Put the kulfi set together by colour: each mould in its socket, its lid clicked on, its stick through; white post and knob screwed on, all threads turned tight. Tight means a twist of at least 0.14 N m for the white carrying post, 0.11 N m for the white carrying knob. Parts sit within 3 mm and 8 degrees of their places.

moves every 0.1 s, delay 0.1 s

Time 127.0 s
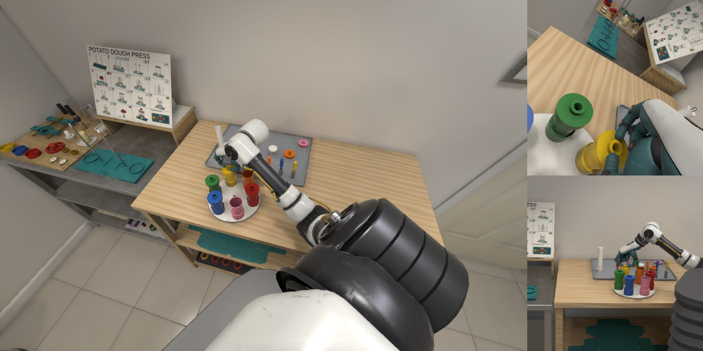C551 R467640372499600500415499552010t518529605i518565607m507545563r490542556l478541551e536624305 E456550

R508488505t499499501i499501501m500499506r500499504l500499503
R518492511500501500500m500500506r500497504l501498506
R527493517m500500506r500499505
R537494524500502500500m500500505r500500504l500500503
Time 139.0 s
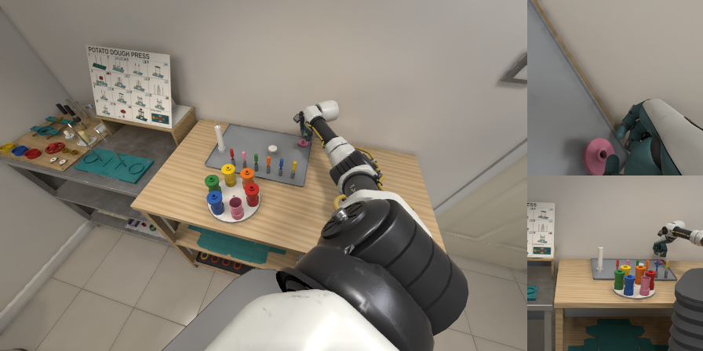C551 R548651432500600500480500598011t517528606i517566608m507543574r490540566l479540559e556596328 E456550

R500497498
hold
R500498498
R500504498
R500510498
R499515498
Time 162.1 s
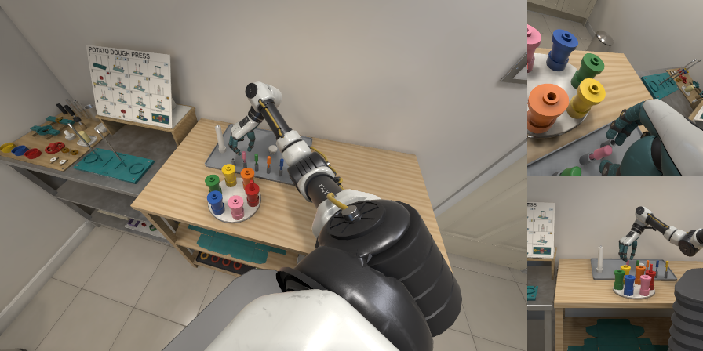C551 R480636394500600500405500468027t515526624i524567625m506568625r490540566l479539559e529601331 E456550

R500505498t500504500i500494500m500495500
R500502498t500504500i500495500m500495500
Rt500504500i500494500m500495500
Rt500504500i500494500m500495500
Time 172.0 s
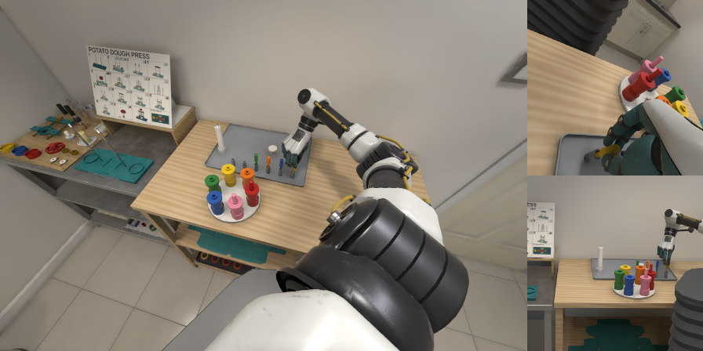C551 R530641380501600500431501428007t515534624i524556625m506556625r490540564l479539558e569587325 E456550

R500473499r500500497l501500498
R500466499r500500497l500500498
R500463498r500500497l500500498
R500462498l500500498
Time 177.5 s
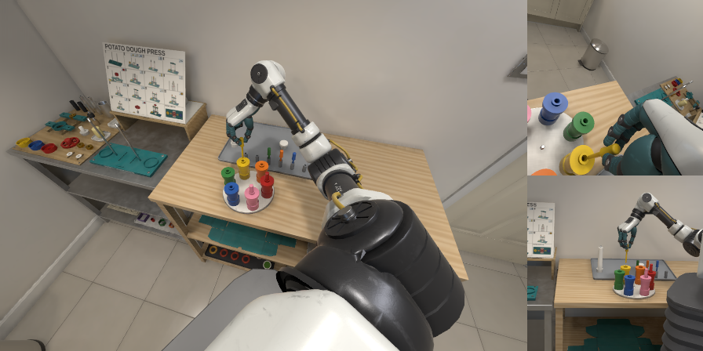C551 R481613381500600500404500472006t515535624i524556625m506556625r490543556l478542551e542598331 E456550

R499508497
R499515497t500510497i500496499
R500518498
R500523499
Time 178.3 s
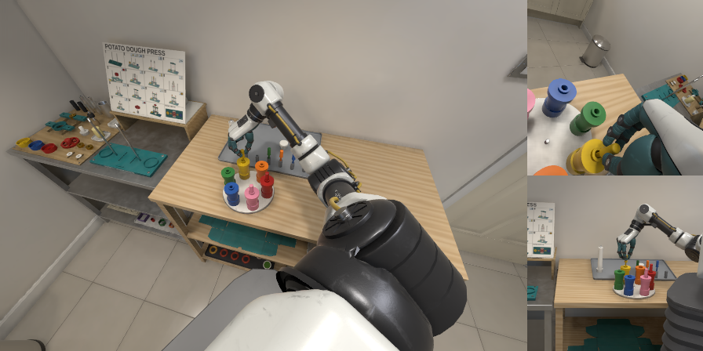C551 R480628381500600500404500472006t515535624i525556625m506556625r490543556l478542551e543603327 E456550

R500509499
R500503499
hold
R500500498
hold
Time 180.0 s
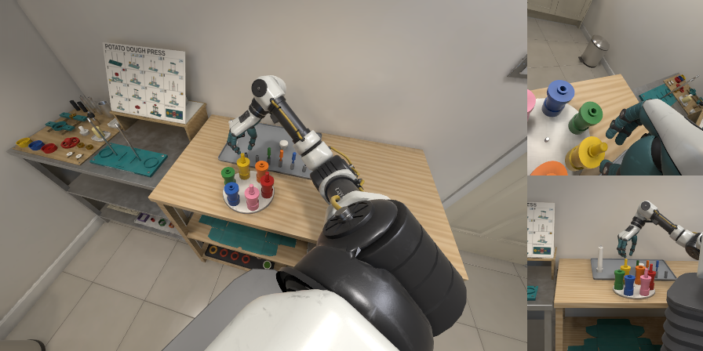C551 R483622383500600500404500473027t515526624i524568626m506568625r490541561l479539556e545600329 E456550

R532500521500503500500
R534506523500503500500r500500502l500500502
R533510523500503501500
R529513520500503500500r500501501
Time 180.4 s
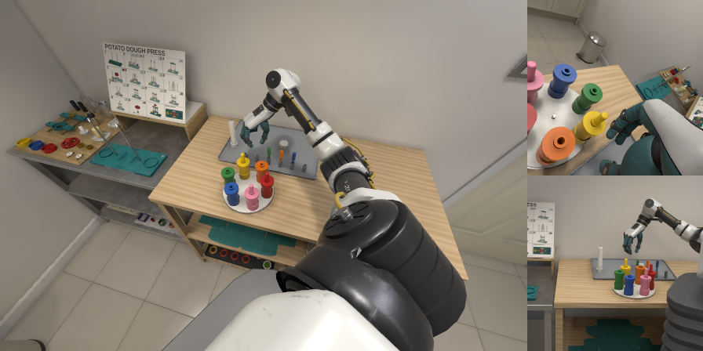C551 R493622390500600500403500476027t515526624i524568626m506568625r490539564l478539558e550595331 E456550

R525515517501503500500r500501501
R517515511
R512513506
R505507502
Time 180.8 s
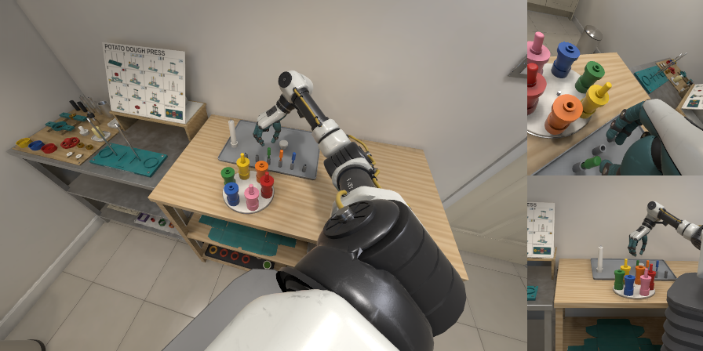C551 R504629398499600500402499480027t515526624i524568626m506568625r490540566l478539560e552592332 E456550

hold
hold
R500498498
R500498498500501500500
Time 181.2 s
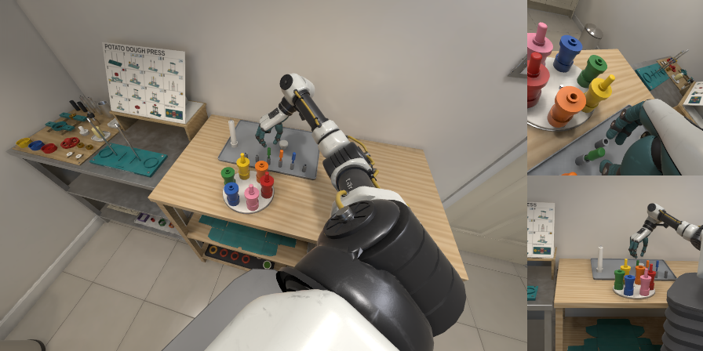C551 R506631399500600500402500480027t515526624i524568626m506568625r490540566l478539560e551593332 E456550

hold
hold
hold
R499504498
R499510497
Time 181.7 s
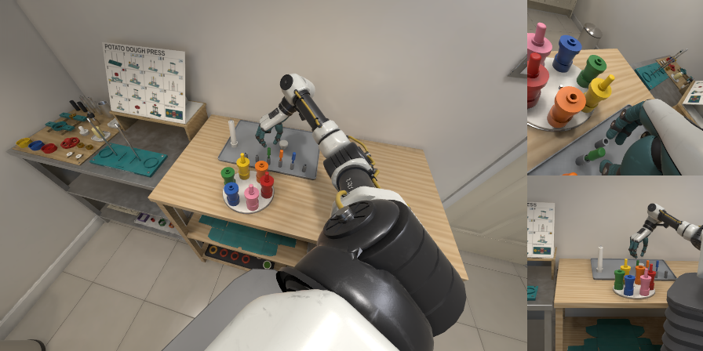C551 R506631399500600500402500481027t515526624i524568626m506568625r490540566l478539560e552593332 E456550

R499516497
R500517497t500504500i500494500m500495500
R500515498
R500511498i500494500m500495500
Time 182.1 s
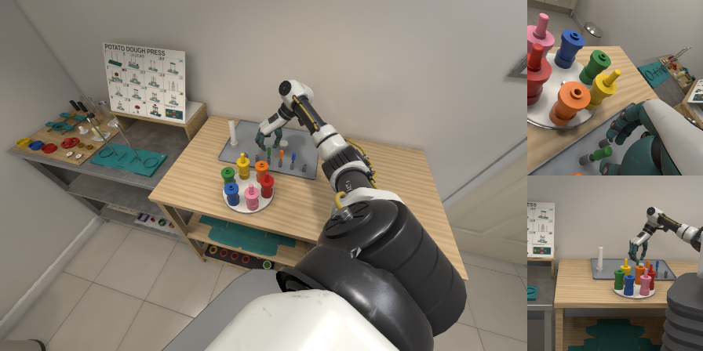C551 R506637399500600500402500481025t515527624i524567626m506567625r490540566l478539560e551595331 E456550

R500505498t500503501i500494500m500495500
R500502498i500494500m500495500
Rt500504500i500494500m500495500
Rt500506500i500494500m500495500
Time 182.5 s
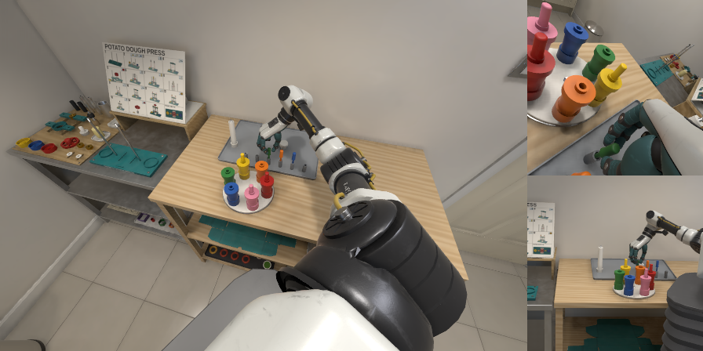C551 R506641399500600500402500481013t515531625i524558626m506560625r490540566l478539560e550596330 E456550

Rt500506500i500494500m500495500
Rt500502499i500498499m500499499
Rt500507497i499497498m500497498r500500499l501500499
Rt501512496i498496497m500495497r500500497l501500497
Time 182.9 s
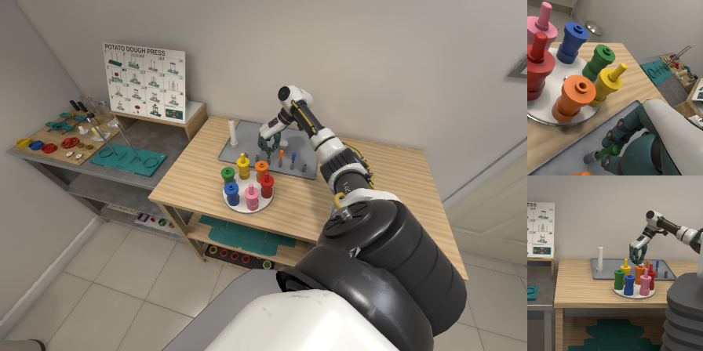C551 R506641399500600500402500481007t515533625i524554626m506557626r490540566l478539560e550596330 E456550

Rt501513496i498495498
R500492498t501511496r500500497l501500497
R500483498m500494497r500500497l500500498
R500472498t501510497i499494498r500500497l500500498
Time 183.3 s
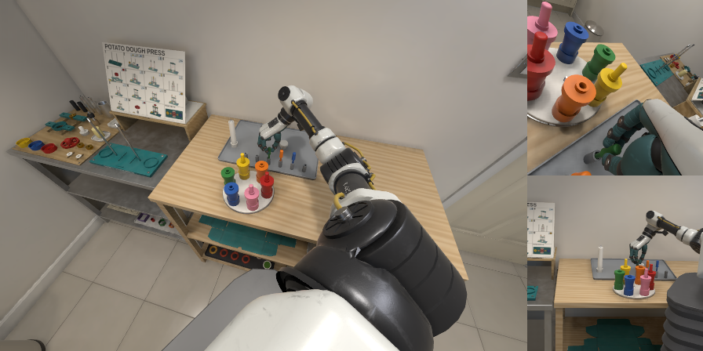C551 R506640399500600500402500481006t515535624i523554626m506557625r490540563l479539557e550596330 E456550

R499466498r500500497l500500498
R499463496
R497461492t501511497r500501497l500501498
R493459485
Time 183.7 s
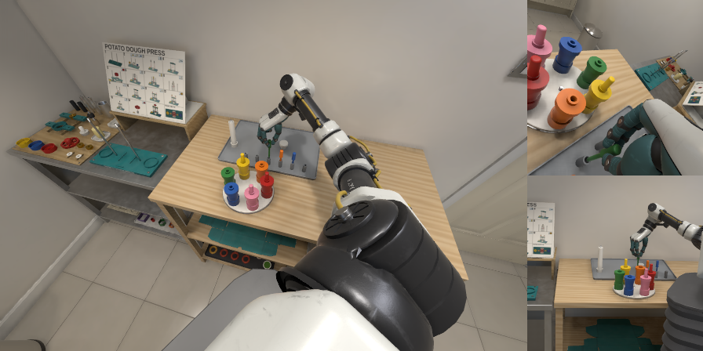C551 R505629399500600500402500481006t515534624i524553625m506557625r491540559l479540554e553592331 E456550

R487460476
R479462467500501500500r499501499l500501498
R472464460
R465468458499501500500
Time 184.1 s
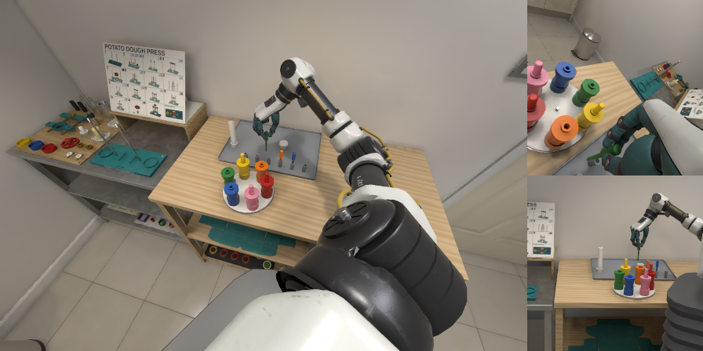C551 R501614391500600501402500481006t515534624i524553625m506557625r490541557l479541552e560587331 E456550

R461474461499501500500r500501499
R456485466
R454496471500502500500
R455506476
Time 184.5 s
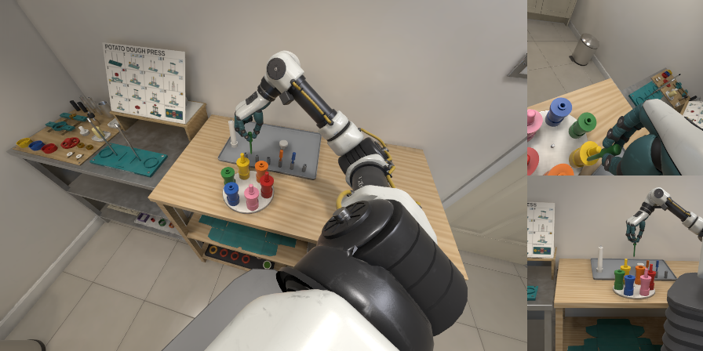C551 R486604376500600501401501483006t515534624i524553625m506557625r490542556l478541551e558590331 E456550

R459513481
R467517487
R478518491
R488514495500501500500
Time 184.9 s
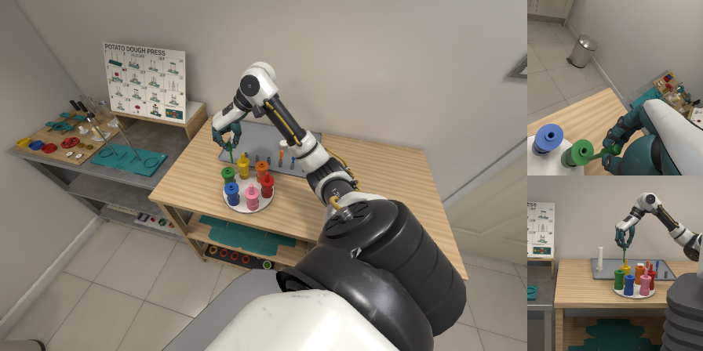C551 R471609369500600500401500484006t515534624i524553625m506557625r490542556l478541551e540604328 E456550

hold
R499501499
hold
R499498498
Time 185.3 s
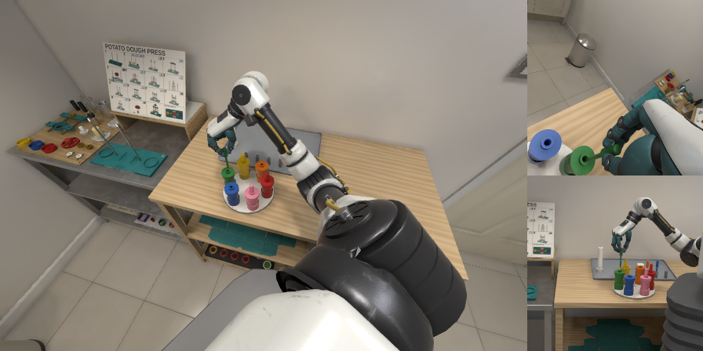C551 R468613368500600500401500485006t515534624i524553625m506557625r490542556l478541551e536607326 E456550

R499498498
R498502498
R498508498
R498514498
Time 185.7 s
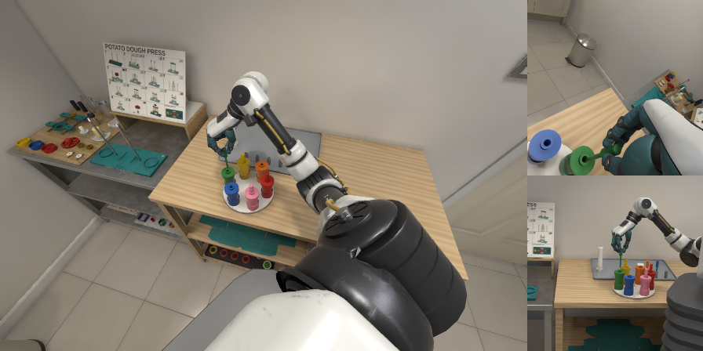C551 R467613368500600500401500485006t515534624i524553625m506557625r490542556l478541551e536607325 E456550

R499519498
R500523499
R500526499
R500525499
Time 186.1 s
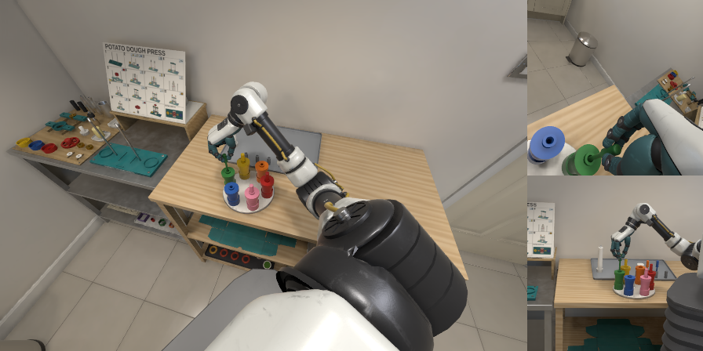C551 R467620368500600500401500485006t515534624i524553625m506557625r490542556l478541551e536611322 E456550

R500522498
R500516498
R500510498
hold
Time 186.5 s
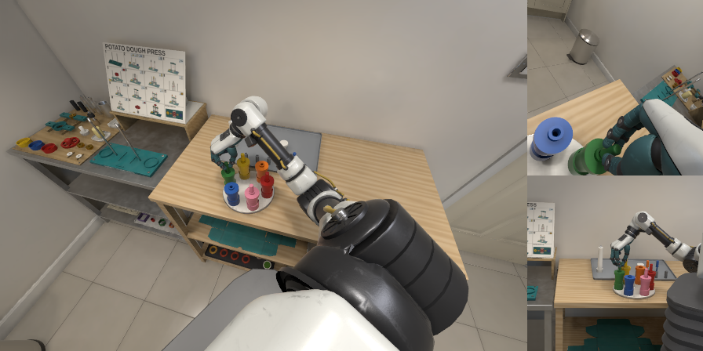C551 R467630368500600500401500485006t515534624i524553625m506557625r490542556l478541551e536614319 E456550

hold
Rt501508498i499497499m499496499r500501500
R499498499t500503499i500499499m500499499
Rt500499500i500501500m500501500r500499500
R499496499t500497500i500503500m501503500r500499500
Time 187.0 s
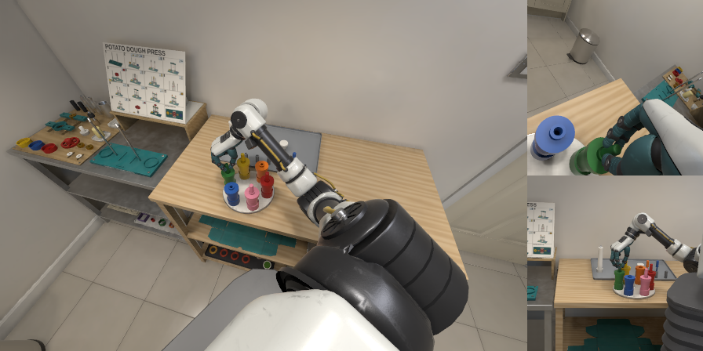C551 R467631368500600500401500485007t515534624i524554625m506558625r490543556l478541551e536614318 E456550

R500491499t500495500i500505500m500505500
R500485499t500490500i500514500m500511500r500500503l500500503
R501481499t500494500i500512500m500508500r500499504l500499503
R503480500500499500500i500508500r500499507l501498506
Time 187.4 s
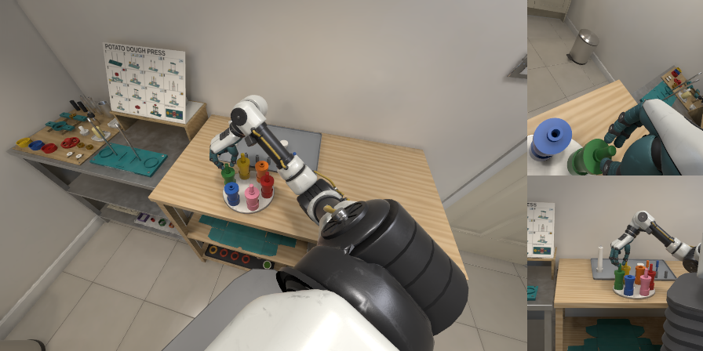C551 R467628368500600500401500485024t515526624i524564625m506566625r490542558l478541553e536613319 E456550

R510482504t500501500i500502500
R518484509500498501500r500499504l500500503
R530488516500496500500r500500502l500500502
R539491521500495500500r500500502l500500502
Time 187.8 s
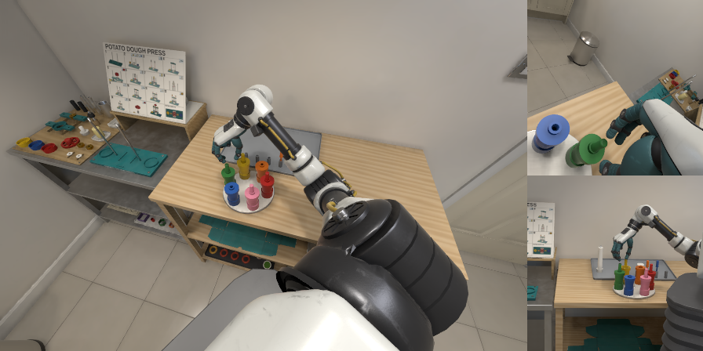C551 R471622370500600500401500484027t515526624i524568625m507568625r490540564l479539557e541609323 E456550

R546494524500494500500
R549496525500494500500
R549501526500494500500
R548506526500494500500
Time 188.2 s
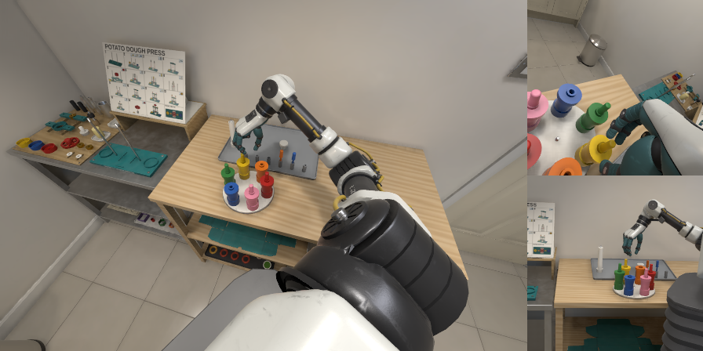C551 R490620380500600500403500475027t515526624i524568625m507568625r490540566l479539559e556596328 E456550

R548510526500494500500
R548513525500494500500
R543515522500495500500
R536515518500496500500
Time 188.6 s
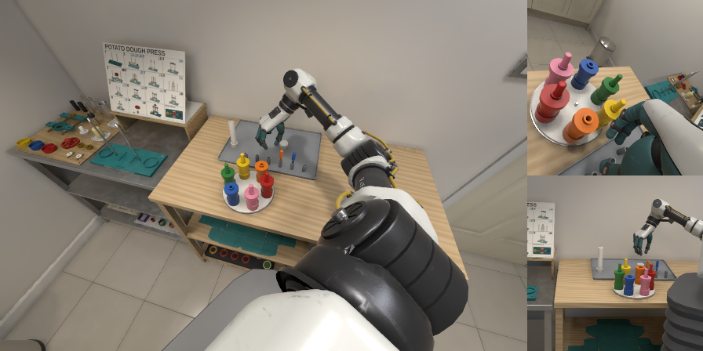C551 R509625391499600500405500467027t515526624i524568625m507568625r490540566l479539559e562589329 E456550

R525514512500497499500
R515512507500498499500
R506507503
R502501500
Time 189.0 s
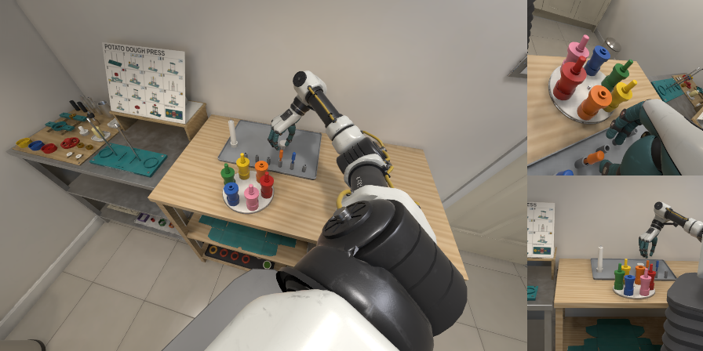C551 R518631395499600499407499464027t515526624i524568625m507568625r490540566l479539559e559588331 E456550

hold
hold
hold
R500504498
R500511498
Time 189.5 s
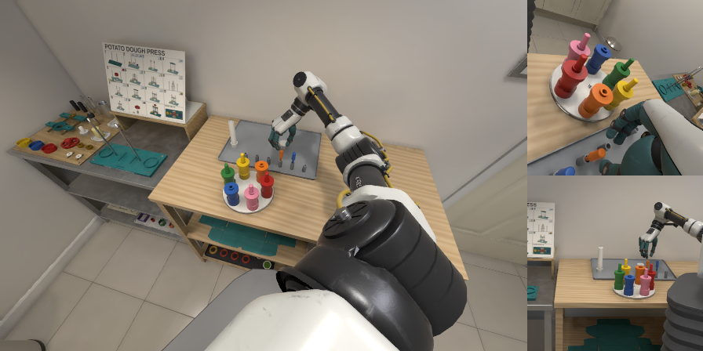C551 R518631396500600500407500464027t515526624i524568625m507568625r490540566l479539559e558589331 E456550

R499516497
R499517498t500505500i500495500m500495500
R500514498
R500511498t500505500i500494500m500495500
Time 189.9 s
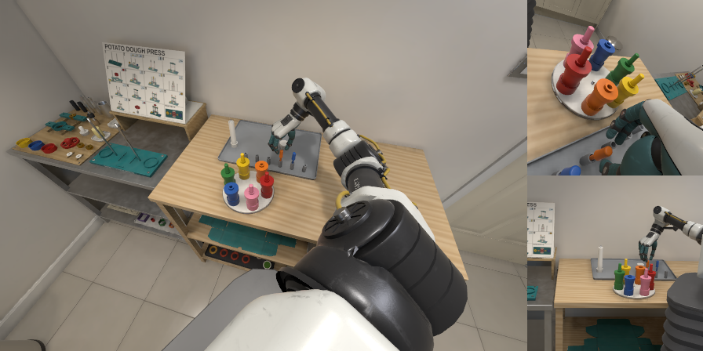C551 R518637396500600500407500464025t515527624i524567626m507567625r490540566l479539559e557591330 E456550

R500506498501500500500t500504500i500494500m500495500
Rt500504500i500494500m500495500
Rt500504500i500494500m500495500
Rt499504500i500494500m500495500
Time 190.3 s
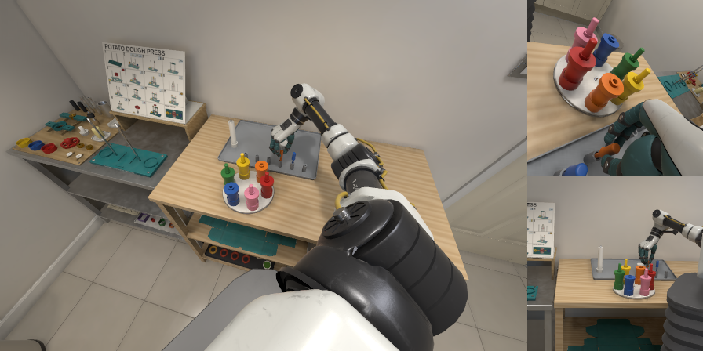C551 R518641395500600500407500464013t515532624i524560626m507561625r490540566l479539559e556592330 E456550

Rt499500500i499494500m500495500
Rt500504499i499498499m500498499
Rt501510497i499498498m499498498r500500498l500500498
Rt502515495i499497498m499497497r500500497
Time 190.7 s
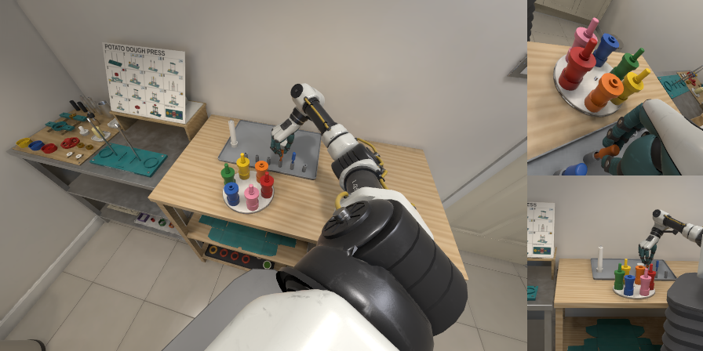C551 R518641396500600500407500464008t515532625i524555626m507557626r490540566l479539559e556592330 E456550

Ri499495498m499495498l501500497
R500493498i498493498m500494498r500500497
R500483498t501510497r500500497l501501498
R500473498m500494497r500500497l500500498
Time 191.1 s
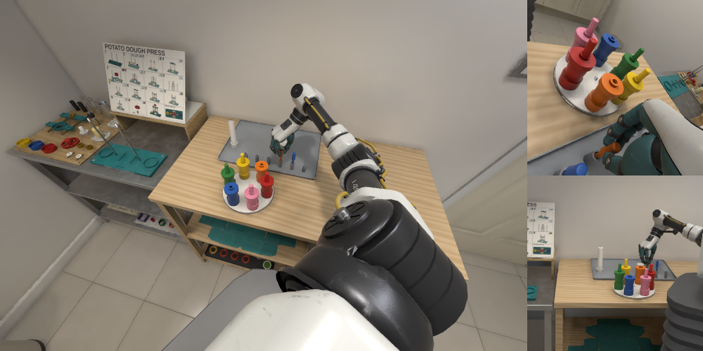C551 R518640396500600500407500464006t515536624i524556626m506558625r490540563l479539556e557592330 E456550

R500467498
R498463497t501511496r500500497l500500498
R495461494500499500500
R489463488500498500500m500495498r500501497l500501498
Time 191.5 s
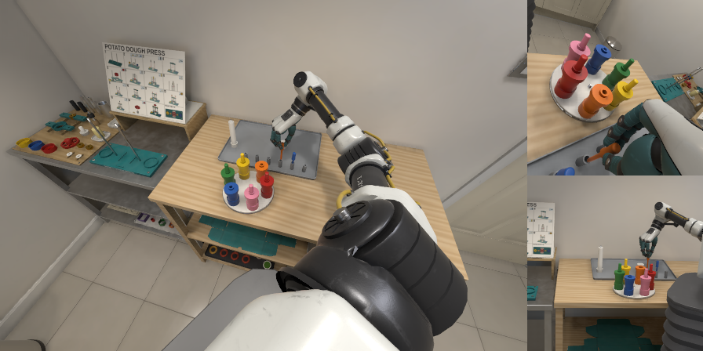C551 R518629395500600501407500464006t515535624i524556626m506557625r490540560l479540554e560587331 E456550

R482465481500496500500
R475469473500495500500
R469475468499494500500r499501499l500501499
R467484467499494500500
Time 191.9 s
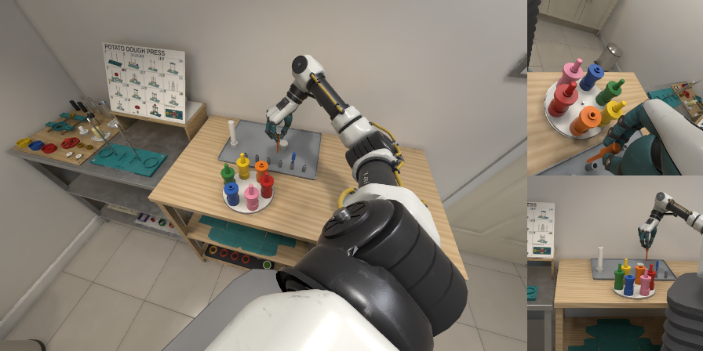C551 R512616389500600501408500460006t515535624i524556626m506557625r491541557l478541552e564583331 E456550

R469492470499494500500
R476498476500496500500r500502499
R485501484500497501500
R492502490
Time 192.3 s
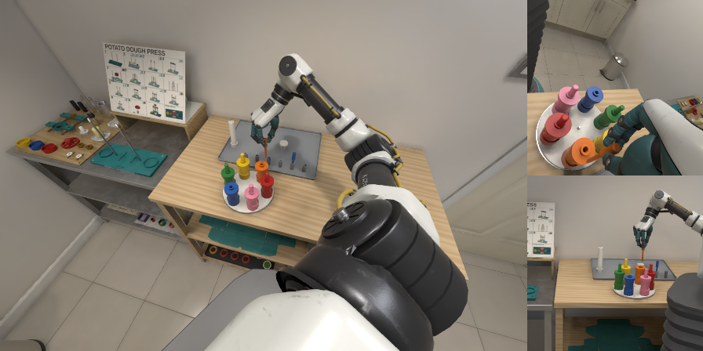C551 R500612378501600500412501453006t515535624i524556626m506557625r490542556l478542551e563586330 E456550

hold
hold
hold
R499503499498500502500
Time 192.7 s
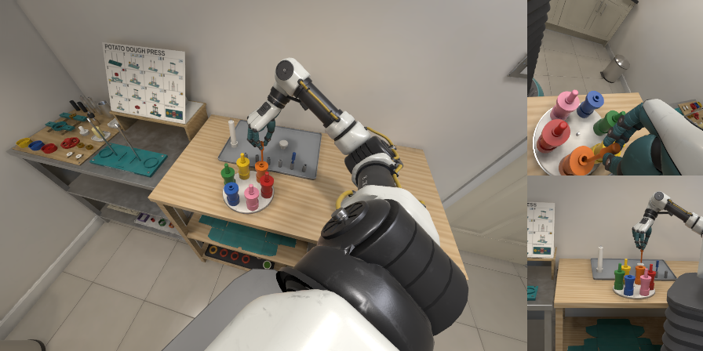C551 R498613376500600500412500452006t515535624i524556626m506557625r490543556l478542551e563586330 E456550

R499508499496500503500
R500515499
R500519499
R500523498
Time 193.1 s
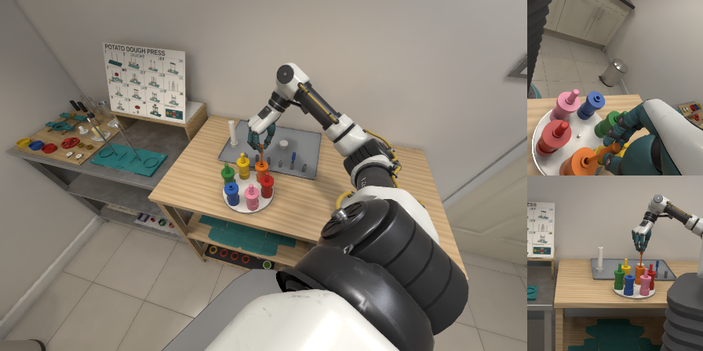C551 R498617376497600496412496452006t515535624i524556626m506557625r490543556l478542551e563588329 E456550

R499525498
R499525499
R499522499
R500516499
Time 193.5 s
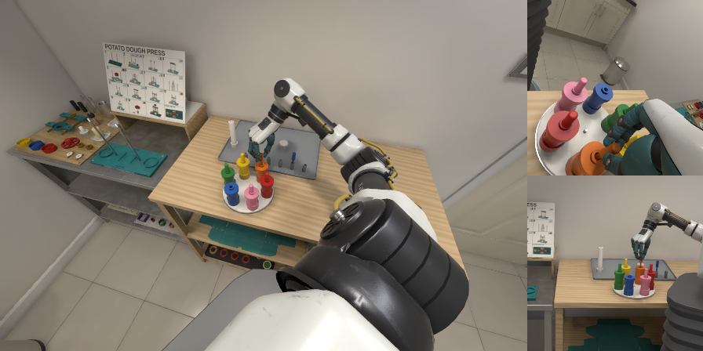C551 R498626376497600496412496452006t515535624i524556626m506557625r490543556l478542551e562592327 E456550

R500509499
hold
hold
hold
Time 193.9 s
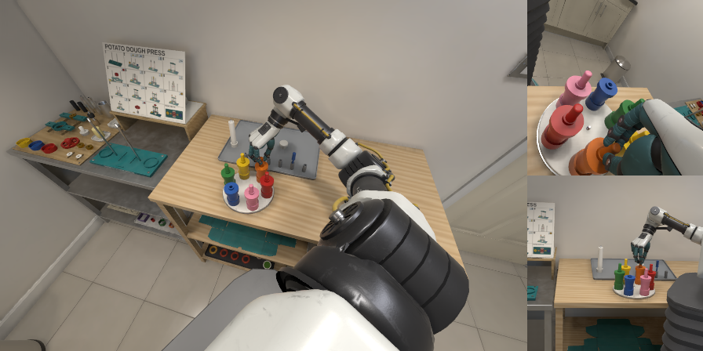C551 R498631376497600497412496452006t515535624i524556626m506557625r490543556l478542551e561595326 E456550

Rt501506499i500497499m500497499
R500498499t500501500i500499500m500499500
Rt500498500i500502500m500502500
R499496499t500496500i500504500m500504500
R499489498t500490500i500513500m500511500r500499502l500499501
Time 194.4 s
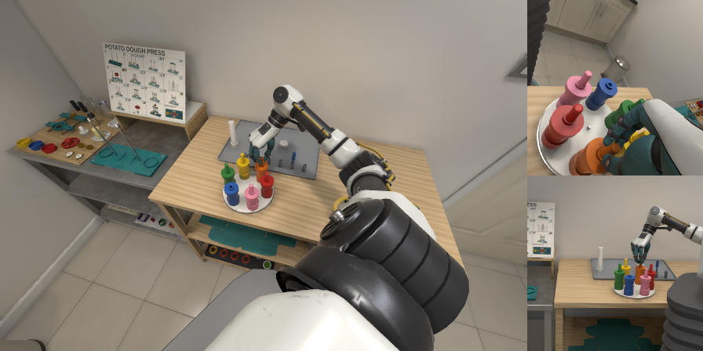C551 R498631376497600497412496452008t515534624i524557626m506558626r490543556l478542551e561594326 E456550

R500481499i499513499m500510500r500496504l500499504
R504478501t500496500i500508500m500506500r500499505l500499503
R508479503i500501500r500499503l501499505
R517484507r500501504l501499504
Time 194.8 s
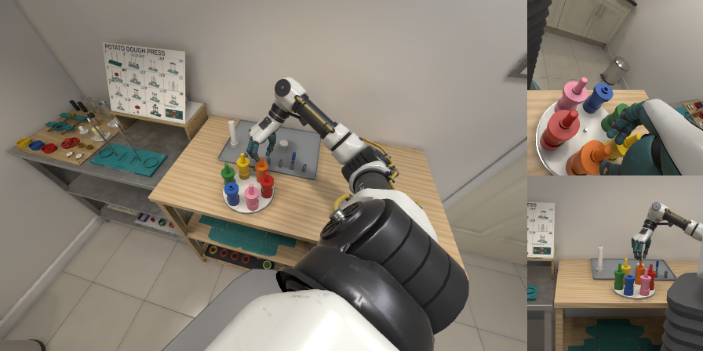C551 R499625376497600497412496452029t515525624i524569626m506568625r490541560l478540554e562592327 E456550

R525490512501500499500l501499504
R534498517r500501503
R539503519501500499500r500500502
R543508520501500499500l500500501
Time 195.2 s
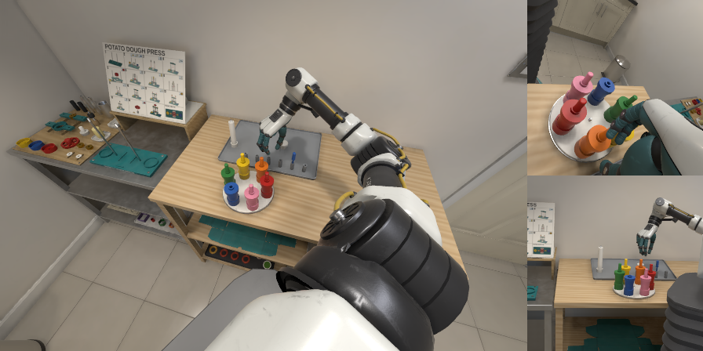C551 R509622382498600498412497452027t515526624i524568626m506568625r490542564l479539559e566585328 E456550

R543511520502500498500r500499501
R538513518r500499501
R532513515
R521512510501500499500
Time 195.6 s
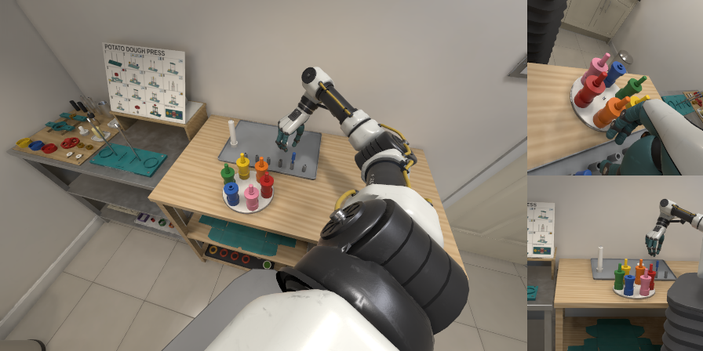C551 R525627390499600499412499452027t515526624i524568626m506568625r490541565l479539560e568582329 E456550

R513510505
R506506501
hold
hold
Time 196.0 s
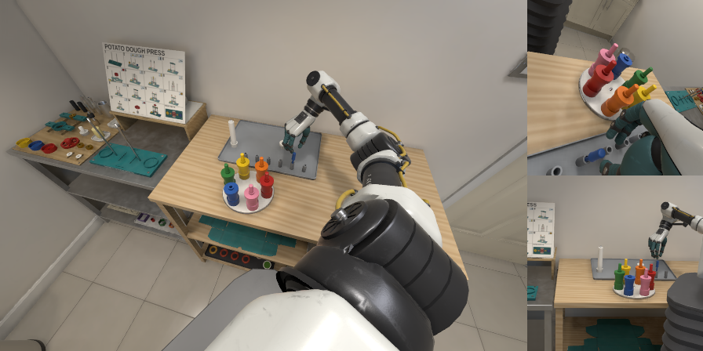C551 R531631392500600500412499452027t515526624i524568626m506568625r490540566l479539560e566584329 E456550

hold
hold
hold
R499498498
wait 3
R499504498
R499510498
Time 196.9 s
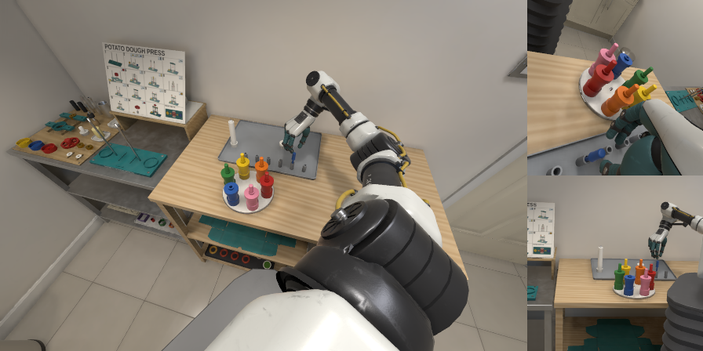C551 R530631392500600500412500452027t515526624i524568626m506568625r490540566l479539560e566584330 E456550

R499516498
R500516498t500505500i500494500m500495500
R500514498
R500510498t500505500i500493500m500494500
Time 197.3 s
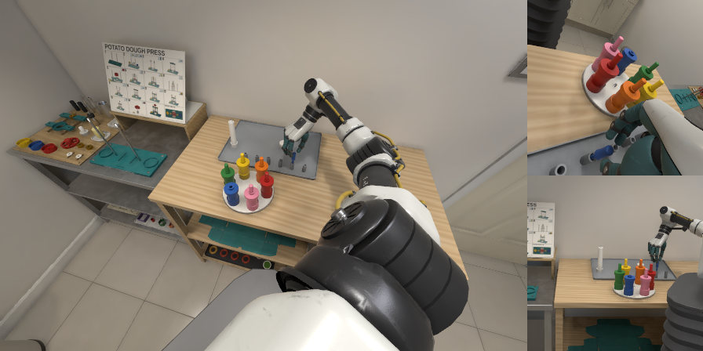C551 R530637392500600500412500452025t515527624i524567626m506567626r490540566l479539560e564586329 E456550

R499506498t500504500i500493500m500494500
R499502498t500504500i500493500m500494500
Rt500504500i500493500m500494500
Rt500502500i500494500m500494500
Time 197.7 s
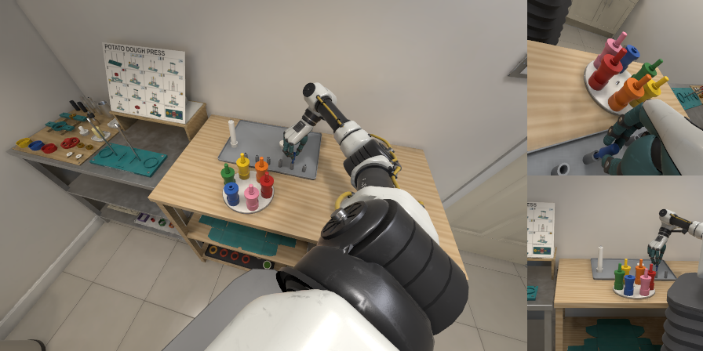C551 R530641392500600500412500452011t515533624i524558626m506559626r490540566l479539560e563588329 E456550

Rt500499500i500499499m500494500
Rt501505498i499496498m500498498
Rt501512497i499495498m500498498r500500498l500500498
Rt501512497r500500497l501500497
